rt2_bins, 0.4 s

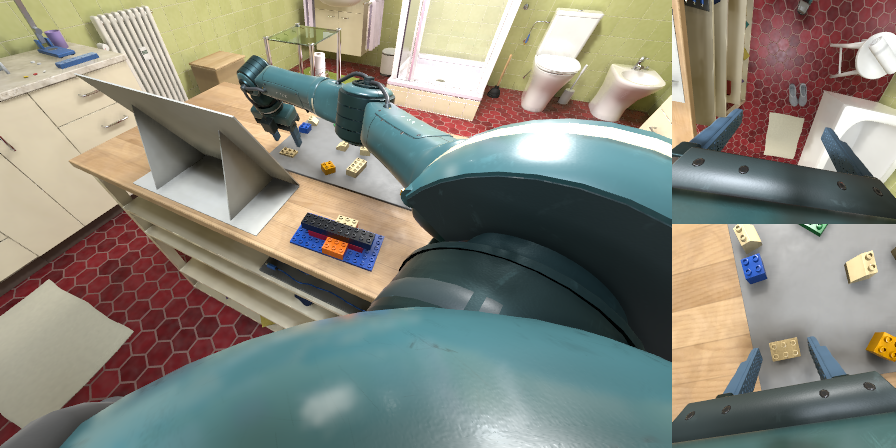R 639 -465 58, 11 -36 -93, -96 -29 -1, 64. L 611 239 317, 0 0 -100, -25 97 0, 110. Base. Head -48 49. Camera 81 -58 463, 44 -48 -76, -74 -67 0

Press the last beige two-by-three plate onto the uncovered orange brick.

0 128 128 127 127 128 128 107 128 128 128 128 128 128 0 128 128 128 128 128
